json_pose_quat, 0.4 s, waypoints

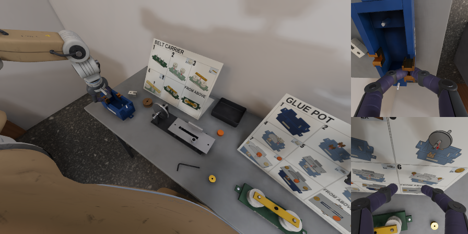R 349 -429 1017, 32 -14 -94, -41 -91 0, 39, tips 0 -28 146, 0 28 146. L 398 551 950, 18 29 -94, -96 26 -10, 3, tips 0 9 144, 0 -11 146. Base. Head 23 53. Camera 85 29 1441, 56 23 -80, 39 -92 0
{"right": {"position": [0.349, -0.429, 1.017], "rotation": [0.035, 0.963, -0.205, 0.171], "gripper": 0.039, "thumb": [0.000, -0.028, 0.146], "index": [0.000, 0.028, 0.146]}, "left": {"position": [0.398, 0.551, 0.950], "rotation": [0.162, -0.604, 0.778, 0.060], "gripper": 0.003, "thumb": [0.000, 0.009, 0.144], "index": [0.000, -0.011, 0.146]}, "base": [0.000, 0.000, 0.000], "head": [0.399, 0.920]}

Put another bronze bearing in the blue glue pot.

{"right": {"gripper": 0.040, "thumb": [0.000, -0.029, 0.146]}, "left": {"position": [0.395, 0.551, 0.947], "rotation": [0.154, -0.608, 0.778, 0.033], "gripper": 0.000, "thumb": [0.000, -0.003, 0.138], "index": [0.000, 0.010, 0.135]}}
